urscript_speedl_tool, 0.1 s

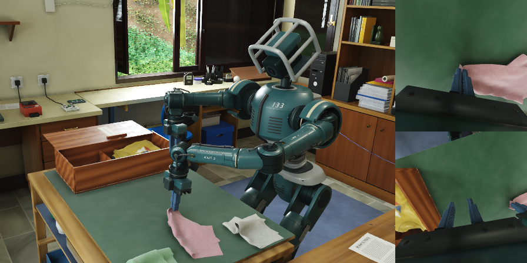R -75 590 1486, -1 100 -1, 56 -1 -83, 30. L -59 709 1245, -8 100 -3, 59 3 -81, 2. Base. Camera 764, 1 32 95, 100 -3 0

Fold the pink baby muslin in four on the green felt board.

speedl(in_tool([0.014, -0.057, -0.017, 0.00, 0.00, 0.10]), a=5) # right
rq_move(186) # right
speedl(in_tool([0.001, -0.115, 0.004, 0.06, -0.17, 0.02]), a=5) # left
rq_move(252) # left
set_base([0.000, 0.000, 0.00])
